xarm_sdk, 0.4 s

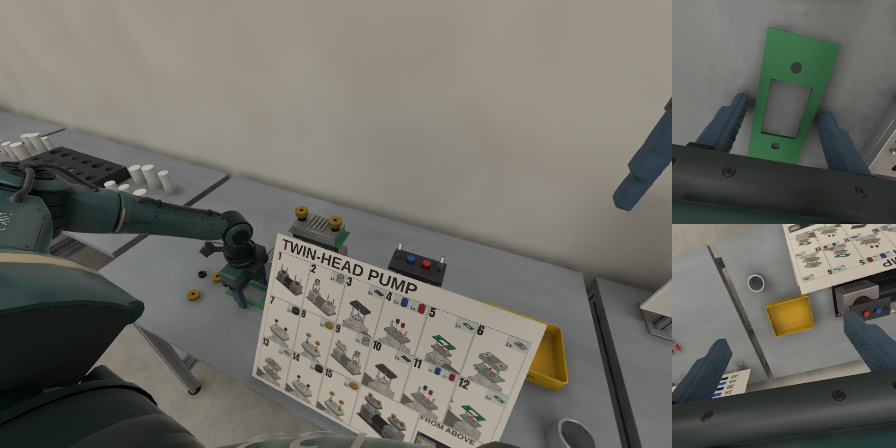R 393 -137 477, 0 0 -100, 0 100 0, 110. L 396 438 12, 0 0 -100, 100 5 0, 68. Base. Head 29 40. Camera 103 40 610, 67 37 -64, 48 -88 0
right.set_servo_cartesian([393.2, -136.8, 476.9, -179.9, 0.0, -180.0])
right.set_gripper_position(850)
left.set_servo_cartesian([396.2, 437.5, 12.0, -180.0, 0.0, 93.1])
left.set_gripper_position(529)
base.move(0.0, 0.0, 0.0)
head.move(28.6, 40.1)

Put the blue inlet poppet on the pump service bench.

right.set_servo_cartesian([393.6, -136.4, 476.9, -179.9, 0.0, -180.0])
left.set_servo_cartesian([397.0, 438.0, 59.2, -179.7, 0.0, 93.1])
left.set_gripper_position(532)
